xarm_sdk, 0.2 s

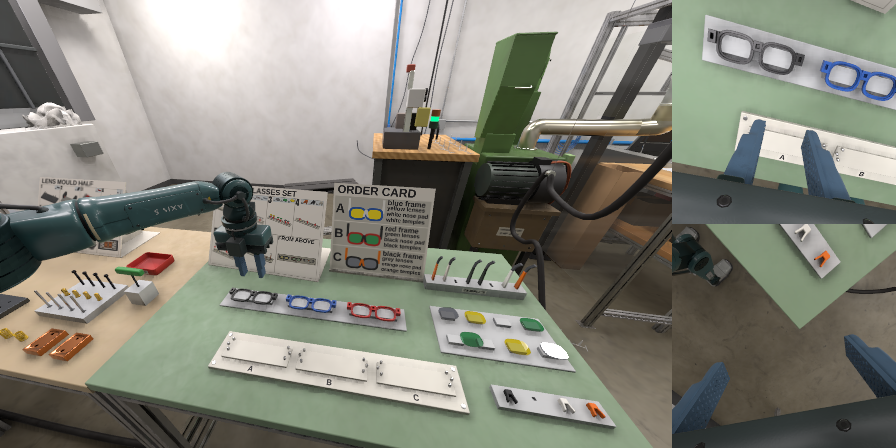R 233 -500 190, 2 1 -100, 84 -55 1, 110. L 519 237 174, 0 0 -100, -6 -100 0, 36. Base. Head 4 30. Camera 119 6 545, 86 6 -50, 7 -100 0
right.set_servo_cartesian([233.4, -499.5, 190.4, 179.7, -1.2, 56.6])
right.set_gripper_position(850)
left.set_servo_cartesian([519.1, 237.3, 174.5, 179.9, 0.2, -3.6])
left.set_gripper_position(276)
base.move(0.0, 0.0, 0.0)
head.move(4.0, 29.9)

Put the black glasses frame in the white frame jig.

right.set_servo_cartesian([233.4, -499.5, 190.4, 179.7, -1.2, 57.1])
left.set_servo_cartesian([544.4, 263.1, 133.5, 179.9, 0.2, -4.6])
